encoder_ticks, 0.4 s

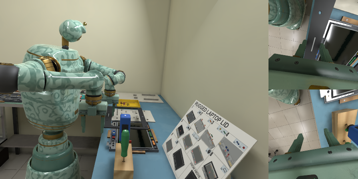R joints 121 84 -115 131 -123 103 -83, 360 -362 145, 1 0 -100, 99 13 1, 66. L joints 85 10 -88 109 -142 117 157, 365 -21 95, -1 1 -100, 99 13 -1, 41. Torso joints 288. Base. Camera 550 -1070 488, -4 98 -21, 100 5 7
3419,3000,740,3534,643,3221,1103,66,3010,2159,1050,3290,428,3376,3838,41,288,0,0,2048

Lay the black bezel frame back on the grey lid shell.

3419,3000,740,3535,644,3221,1104,66,2978,2030,1028,3131,404,3335,3832,31,288,0,0,2048
